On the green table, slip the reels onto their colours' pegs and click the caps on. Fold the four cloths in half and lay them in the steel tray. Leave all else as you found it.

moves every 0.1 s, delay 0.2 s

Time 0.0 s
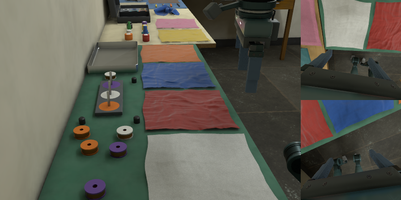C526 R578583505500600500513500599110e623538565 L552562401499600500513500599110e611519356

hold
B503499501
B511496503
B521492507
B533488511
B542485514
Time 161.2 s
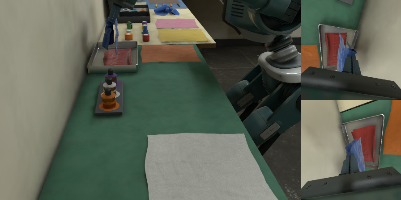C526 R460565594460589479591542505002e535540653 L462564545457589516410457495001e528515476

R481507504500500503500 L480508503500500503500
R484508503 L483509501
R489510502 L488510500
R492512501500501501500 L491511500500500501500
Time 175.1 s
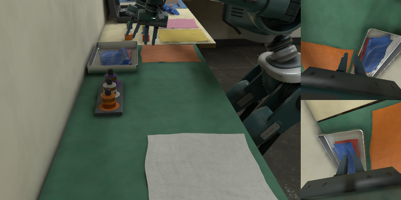C526 R478593598460590480591542505019e550550665 L500587555486598517401486495019e526522474

R497500498500500499497
R493501496 L500500500
R490502494500500498500
R487503492500500497500
R484503490500500497494e483498486
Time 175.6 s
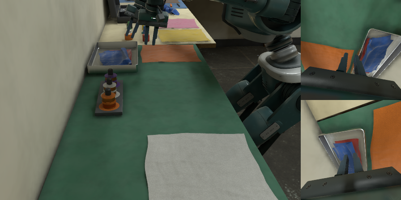C526 R475593597462590480592540505016e547550663 L500587555486598517401486495019e526522474

R481504488500500496500
R477505486500500496500
R475506485500500495500
R474505485500500495497
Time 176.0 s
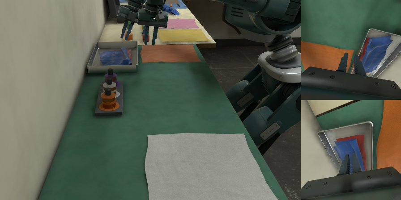C526 R469594592466592480593535505009e539550655 L500587555486598517401486495019e526522474

R476504485501500495500
R478505486501500496495
R481508489500500496500
R485510494500500497500
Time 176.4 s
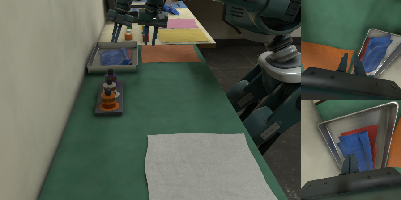C526 R459597586473594481596528505000e530551644 L500588555486598516401486495019e526522474

R490512497500500497500
R493514499500500497500
R495514500
R496513501500500499500
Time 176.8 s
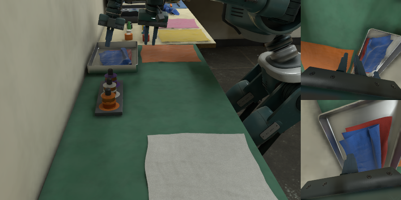C526 R453601583478596481597523506000e526552637 L500587555486598517401486495019e526522474

R497510500500500499500
R498508500
R498505500500500499500
R499503501
